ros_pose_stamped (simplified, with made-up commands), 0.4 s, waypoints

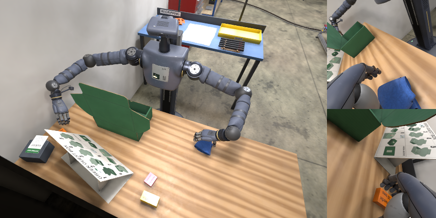R 587 -506 74, 29 -16 -94, 44 90 -2, 75, tips 15 2 124, 21 92 126, 4 92 125, -13 93 121, -28 94 108. L 407 414 78, -1 0 -100, 16 99 -1, 96, tips 15 12 123, 21 -106 124, 4 -106 125, -13 -107 122, -28 -104 102. Base. Camera 970 329 962, -61 -21 -76, -35 93 2
right_pose: {position: {x: 0.5871, y: -0.5065, z: 0.0741}, orientation: {x: 0.223, y: 0.960, z: -0.046, w: 0.164}}
right_gripper: {position: 0.0746}
right_thumb: {thumb_x: 0.0151, thumb_y: 0.0020, thumb_z: 0.1241}
right_index: {index_x: 0.0210, index_y: 0.0915, index_z: 0.1256}
right_middle: {middle_x: 0.0041, middle_y: 0.0918, middle_z: 0.1254}
right_ring: {ring_x: -0.0126, ring_y: 0.0926, ring_z: 0.1215}
right_little: {little_x: -0.0279, little_y: 0.0935, little_z: 0.1077}
left_pose: {position: {x: 0.4068, y: 0.4138, z: 0.0782}, orientation: {x: -0.082, y: -0.997, z: 0.003, w: 0.003}}
left_gripper: {position: 0.0960}
left_thumb: {thumb_x: 0.0148, thumb_y: 0.0124, thumb_z: 0.1228}
left_index: {index_x: 0.0210, index_y: -0.1059, index_z: 0.1240}
left_middle: {middle_x: 0.0038, middle_y: -0.1059, middle_z: 0.1251}
left_ring: {ring_x: -0.0127, ring_y: -0.1065, ring_z: 0.1219}
left_little: {little_x: -0.0277, little_y: -0.1040, little_z: 0.1024}
base: {forward: 0.0000, left: 0.0000, turn_left: 0.000}

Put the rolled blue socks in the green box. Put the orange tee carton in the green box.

right_pose: {position: {x: 0.6599, y: -0.4940, z: 0.0514}, orientation: {x: 0.175, y: 0.967, z: -0.043, w: 0.178}}
right_gripper: {position: 0.0742}
right_index: {index_x: 0.0211, index_y: 0.0913, index_z: 0.1256}
right_middle: {middle_x: 0.0041, middle_y: 0.0916, middle_z: 0.1254}
right_ring: {ring_x: -0.0127, ring_y: 0.0924, ring_z: 0.1215}
right_little: {little_x: -0.0279, little_y: 0.0935, little_z: 0.1078}
left_pose: {position: {x: 0.4036, y: 0.4168, z: 0.0541}, orientation: {x: -0.082, y: -0.997, z: 0.003, w: 0.003}}
left_thumb: {thumb_x: 0.0150, thumb_y: 0.0126, thumb_z: 0.1227}
left_index: {index_x: 0.0209, index_y: -0.1061, index_z: 0.1246}
left_middle: {middle_x: 0.0039, middle_y: -0.1061, middle_z: 0.1251}
left_ring: {ring_x: -0.0126, ring_y: -0.1067, ring_z: 0.1219}
left_little: {little_x: -0.0277, little_y: -0.1048, little_z: 0.1022}
base: {forward: 0.0002, left: 0.0000, turn_left: 0.000}
